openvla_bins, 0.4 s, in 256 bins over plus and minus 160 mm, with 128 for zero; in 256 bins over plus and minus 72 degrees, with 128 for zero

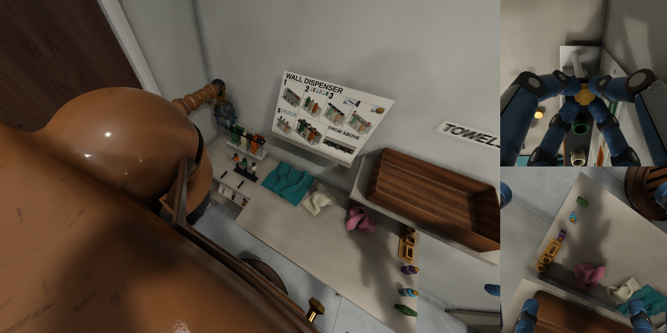R 642 347 336, 0 60 80, -70 -57 42, 195, tips 0 -110 179, 109 0 179, 0 109 179, -109 0 179. L -153 -291 1150, 7 50 86, -29 -82 50, 20, tips 0 21 178, 18 0 177, 0 -18 177, -21 1 179. Base. Head 45 53. Camera 946, 0 -60 -80

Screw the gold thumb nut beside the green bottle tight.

128 128 128 128 128 128 255 128 128 128 128 128 128 128 128 128 128 128 128 128 128 128 131 147 161 7 128 128 128 128 128 128 127 127 129 128 128 128 128 128 128 128 128
